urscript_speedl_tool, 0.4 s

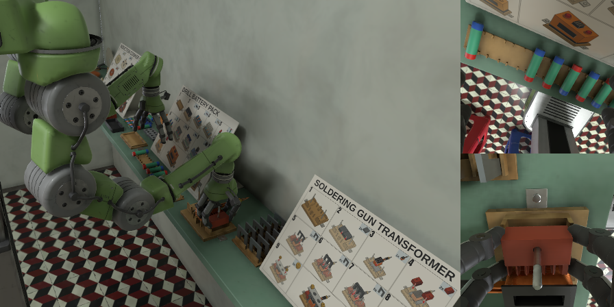R 3 732 974, -6 99 10, -85 0 -53, 54, tips 19 -35 146, 18 35 146, -18 35 147, -18 -35 146. L -250 637 1339, 0 100 0, 80 0 -60, 126, tips 18 74 147, 18 -74 147, -18 -74 147, -18 74 147. Base. Camera 787, 3 47 88, 100 -6 0

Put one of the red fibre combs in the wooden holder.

speedl(in_tool([0.000, 0.000, 0.000, 0.00, 0.00, 0.00]), a=5) # right
rq_move(132) # right
set_thumb([0.000, -0.035, 0.004]) # right
set_index([0.000, 0.047, 0.007]) # right
set_middle([0.000, 0.047, 0.006]) # right
set_ring([0.000, -0.045, 0.007]) # right
speedl(in_tool([0.000, 0.000, 0.000, 0.00, 0.00, 0.00]), a=5) # left
rq_move(0) # left
set_thumb([0.000, 0.000, 0.000]) # left
set_index([0.000, 0.000, 0.000]) # left
set_middle([0.000, 0.000, 0.000]) # left
set_ring([0.000, 0.000, 0.000]) # left
set_base([0.000, 0.000, 0.000])
